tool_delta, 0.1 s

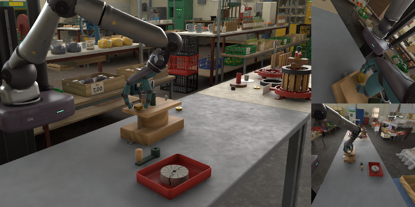R -65 315 1064, 0 100 1, -99 0 13, 39, tips 15 20 124, 23 73 125, 6 73 125, -10 40 66, -22 39 60. Base. Camera 446, 0 28 96, 100 1 0

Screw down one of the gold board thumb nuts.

R500500500500500500498t500502500i500497500m500498500r500500500l500500500 B500500500
